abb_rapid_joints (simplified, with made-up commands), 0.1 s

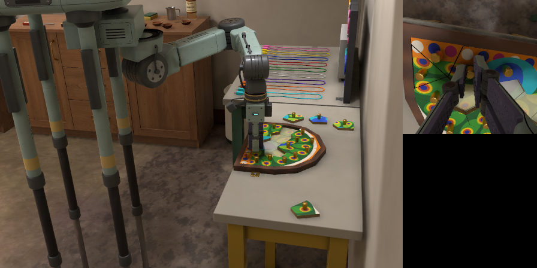R joints -44 95 87 132 -96 -88 -81, 556 -134 39, 0 0 -100, 11 99 0, 10. Torso joints 616. Base. Camera 447 -1404 707, -4 90 -44, 100 2 -5
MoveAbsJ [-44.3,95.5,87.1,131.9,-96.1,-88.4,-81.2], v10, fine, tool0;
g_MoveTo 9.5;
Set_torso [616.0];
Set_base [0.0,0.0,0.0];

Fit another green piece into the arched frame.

g_MoveTo 23.7;
